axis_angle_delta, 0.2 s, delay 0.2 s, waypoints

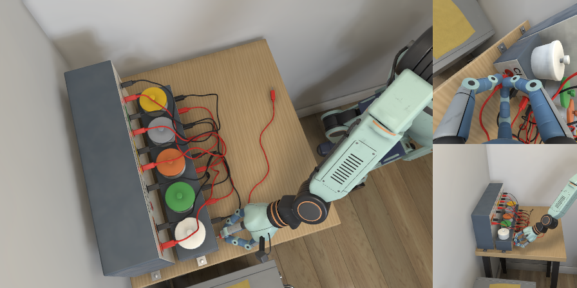R 638 281 48, 75 3 -67, 37 -85 37, 3, tips 0 -13 146, 2 2 141, -11 7 146. Camera 668 385 1026, -6 -33 -94, -97 22 -2

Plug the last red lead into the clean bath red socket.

position: 1.1 0.0 -0.2; gripper: 0.4; thumb: -0.1 1.8 -1.0; index: -1.2 -0.7 -0.9; middle: 2.1 -1.7 -1.6
